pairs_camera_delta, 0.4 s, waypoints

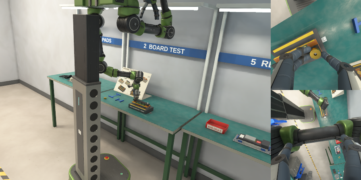R 97 -513 1387, -6 95 32, 79 -15 60, 126, tips 0 -75 146, 12 74 147, -12 74 147. L -1 67 1898, -5 95 32, -33 -32 89, 26, tips 0 22 145, 12 -21 147, -12 -20 146. Base. Camera 1572, 6 -95 -32

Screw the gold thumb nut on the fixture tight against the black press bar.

R: position x=+1 y=+0 z=+0 rotation rx=+0.0 ry=+0.0 rz=+0.0 | L: position x=+0 y=+0 z=+0 rotation rx=-0.3 ry=+7.3 rz=+2.9 grip=-22 thumb thumb_x=+0 thumb_y=-18 thumb_z=-7 index index_x=+0 index_y=+15 index_z=-5 middle middle_x=+0 middle_y=+14 middle_z=-4 | base forward=+0 left=+0 turn_left=+0.0
